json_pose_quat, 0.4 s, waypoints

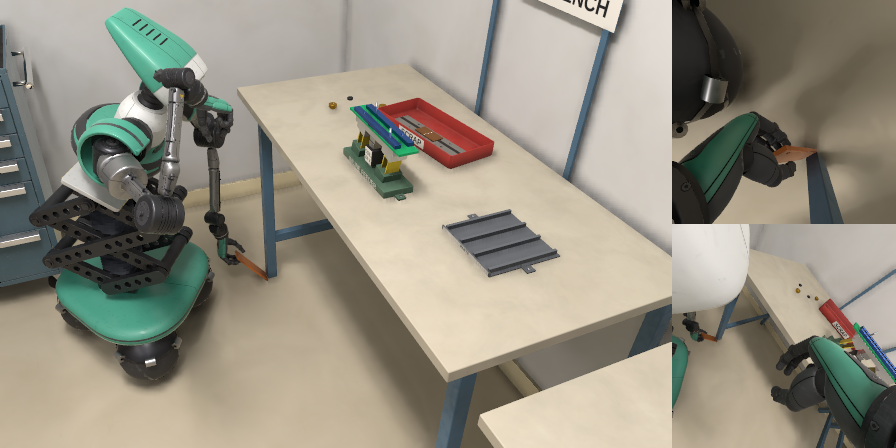R 414 -149 962, 1 0 -100, 51 86 0, 25, tips 15 27 125, 24 66 126, 6 66 126, -10 40 66, -21 39 60. L 275 355 139, 68 38 -62, 52 34 78, 21, tips 15 -29 124, 21 -64 126, 4 -65 125, -12 -65 122, -28 -67 109. Base. Camera 959 -1578 1750, -12 80 -58, 99 16 2
{"right": {"position": [0.414, -0.149, 0.962], "rotation": [0.005, 0.262, 0.965, 0.001], "gripper": 0.025, "thumb": [0.015, 0.027, 0.125], "index": [0.024, 0.066, 0.126], "middle": [0.006, 0.066, 0.126], "ring": [-0.010, 0.040, 0.066], "little": [-0.021, 0.039, 0.060]}, "left": {"position": [0.275, 0.355, 0.139], "rotation": [0.229, 0.440, 0.786, 0.369], "gripper": 0.021, "thumb": [0.015, -0.029, 0.124], "index": [0.021, -0.064, 0.126], "middle": [0.004, -0.065, 0.125], "ring": [-0.012, -0.065, 0.122], "little": [-0.028, -0.067, 0.109]}, "base": [0.000, 0.000, 0.000]}

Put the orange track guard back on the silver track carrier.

{"right": {"thumb": [0.015, 0.026, 0.125]}, "left": {"gripper": 0.010, "thumb": [0.015, -0.035, 0.124], "index": [0.021, -0.058, 0.126], "middle": [0.004, -0.061, 0.125], "ring": [-0.012, -0.060, 0.122], "little": [-0.028, -0.062, 0.109]}}
